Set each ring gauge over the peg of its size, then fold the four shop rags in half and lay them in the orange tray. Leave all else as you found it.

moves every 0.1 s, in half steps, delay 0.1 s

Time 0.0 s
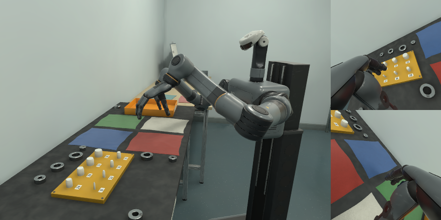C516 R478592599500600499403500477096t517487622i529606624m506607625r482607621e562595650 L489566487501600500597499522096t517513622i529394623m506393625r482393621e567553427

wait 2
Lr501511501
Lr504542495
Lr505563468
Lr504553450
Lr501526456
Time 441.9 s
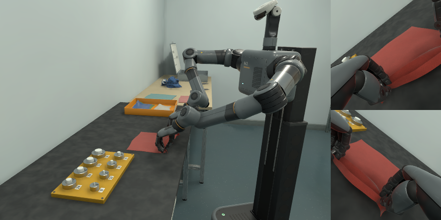C516 R514615565494600493401495511000t517541622i524553624m506554623r487549621e539519642 L502621523497600508597505475000t517458622i524444624m506445623r487447621e592541460

R494498502 L498498499t503480491i499513495m500504498r500501500
R490498503 L498488499
R488496501 L498478499m500505498e495480497
R486490502 L498470499e496474495
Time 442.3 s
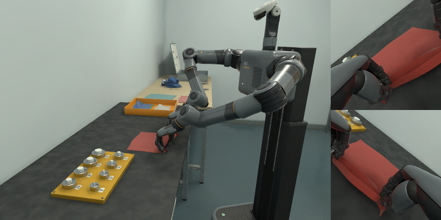C516 R513615565494600493401495511000t517541622i524553624m506554623r487549621e539519642 L501619523498600508597504475000t517457622i524444624m506445623r487448621e591540460

R485482504 L496468501
R485478504 L494470502
R482476503 L492470502
R482478503 L492472500
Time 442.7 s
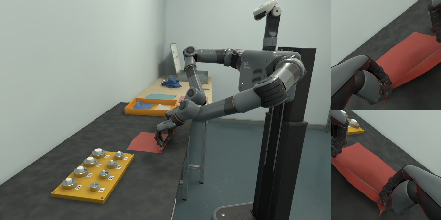C516 R509611566494600493401495511000t517541622i524553624m506554623r487549621e539516644 L500612523498600508597504476000t517457622i524444624m506446623r487448621e590535459

R482478503 L492472500
R486480502 L494476500
R490486503e501486498 L494482500501498502500
R492490502 L496488501
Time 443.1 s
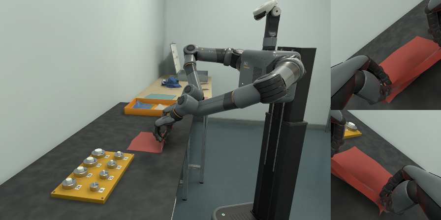C516 R506607566494600493401495511000t517541622i524553624m506554623r487549621e540514645 L498607523497600508597505476000t517457622i524444624m506446623r487448621e590532459

L500494500500500500500
L500498500
hold
hold
R492488502 L492488502
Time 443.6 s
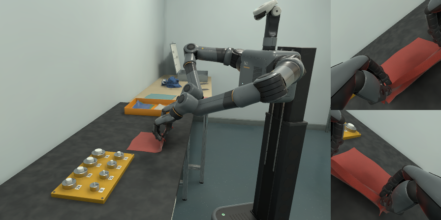C516 R505606567494600493401495511000t517541622i524553624m506554623r487549621e540512645 L498606523497600508597505476000t517457622i524444624m506446623r487448621e590532459

R484476502501500502500 L482476503501500502500
R474462505 L474462505
R468456505501498502500 L469456507501500502500
R464450506501500504500 L464450506501500504500e482470511
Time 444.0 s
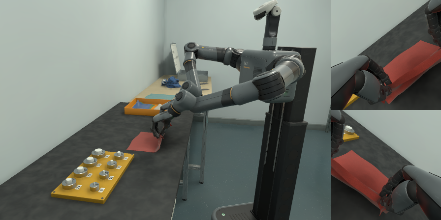C516 R502601567493600494401494511000t517541622i524553624m506554623r487549621e541510647 L495602524496600508597506476000t517457622i524444624m506446623r487448621e588529459

R465452508501500504500 L466450505
R467452507501498504500e509472510 L469452507501498504500
R465452508499496504500e511468509 L471452508501496504500
R463452510499494504500e512476513 L473452507501494504500
